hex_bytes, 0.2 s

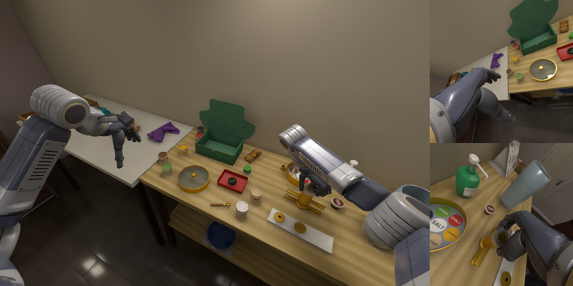R 351 554 417, -1 100 1, 90 1 -45, 37, tips 4 20 123, 25 70 125, 6 73 124, -10 43 56, -22 41 51. L -263 371 423, 0 100 0, -9 0 -100, 96, tips 15 12 123, 21 -106 124, 4 -106 125, -13 -107 122, -28 -104 102. Base. Camera 1388, 0 63 78, 100 0 0

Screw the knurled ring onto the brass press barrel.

8008007D78067F9780BFF79168386D8228BA8338028B3839800800800800800800800800800800800800000800800800800800800800800800800800800800800800800800800
